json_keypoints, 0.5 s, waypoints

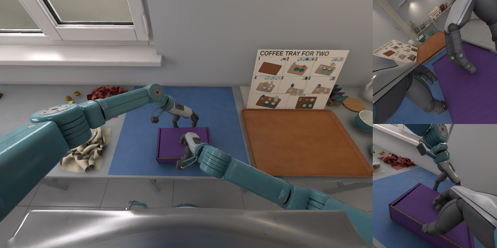R 363 13 870, 3 37 -93, 100 4 5, 51, tips 15 13 125, 21 82 126, 4 76 124. L 492 5 849, -8 -7 -99, -11 99 -7, 61, tips 16 -9 124, 21 -85 125, 4 -85 125. Base. Head 0 56. Camera 115 0 1427, 56 0 -83, 0 -100 0
{"right": {"points": [359.2, -31.8, 981.0, 327.6, 11.2, 867.8, 398.8, 14.3, 871.6], "thumb": [14.8, 13.0, 124.9], "index": [20.8, 82.2, 125.7], "middle": [4.1, 76.4, 124.3]}, "left": {"points": [501.7, 14.4, 968.5, 487.6, 45.6, 846.6, 496.4, -34.7, 851.8], "thumb": [16.2, -8.9, 124.2], "index": [20.7, -84.9, 124.9], "middle": [3.8, -84.6, 125.2]}, "base": [0.0, 0.0, 0.000], "head": [0.000, 0.981]}

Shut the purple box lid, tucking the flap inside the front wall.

{"right": {"points": [359.9, -33.5, 992.5, 334.5, 9.9, 879.7, 392.8, 12.4, 882.7], "thumb": [15.2, 22.0, 124.3], "index": [20.8, 73.7, 125.7], "middle": [4.3, 68.4, 125.4]}, "left": {"points": [506.2, 15.8, 985.6, 493.1, 39.6, 864.2, 499.8, -25.7, 868.4], "thumb": [14.9, -18.5, 124.5], "index": [20.7, -74.8, 125.4], "middle": [3.8, -75.1, 125.2]}, "base": [0.0, -0.4, 0.000]}
